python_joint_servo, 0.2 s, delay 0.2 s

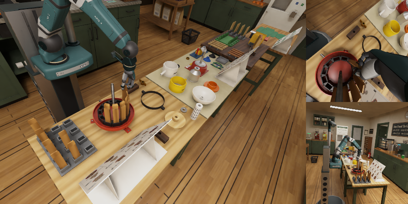R joints -21 25 104 51 -69, 488 140 995, 0 -60 -80, -1 80 -60, 0, tips 18 54 117, 23 62 91, 5 63 94. Torso joints 649. Base. Camera 989 -294 1585, -38 59 -71, 75 65 13
arm.servo_j([-0.374, 0.439, 1.812, 0.897, -1.202])
arm.gripper.move(0.000)
arm.move_thumb(0.018, 0.054, 0.117)
arm.move_index(0.023, 0.062, 0.091)
arm.move_middle(0.005, 0.063, 0.094)
torso.move(0.649)
base.move(0.000, 0.000, 0.000)

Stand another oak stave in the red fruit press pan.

arm.servo_j([-0.374, 0.478, 1.838, 0.831, -1.185])
arm.move_thumb(0.019, 0.057, 0.116)
arm.move_index(0.023, 0.062, 0.092)
